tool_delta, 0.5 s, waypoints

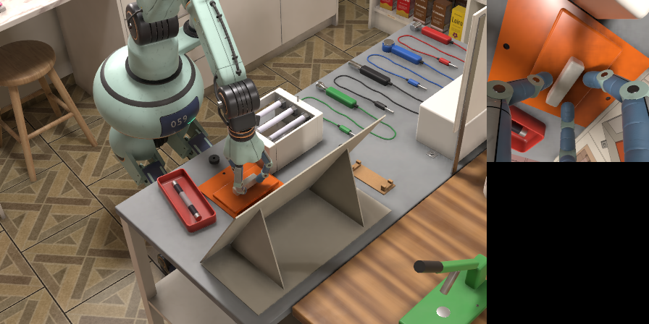R -69 1172 1218, 1 100 3, 67 2 -75, 41, tips 0 -29 146, 25 14 147, -25 14 147. Base. Camera 1218, -4 67 74, 100 7 0

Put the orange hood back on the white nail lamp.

R500500512500500500493t500506500i495497500m505497500 B500500500
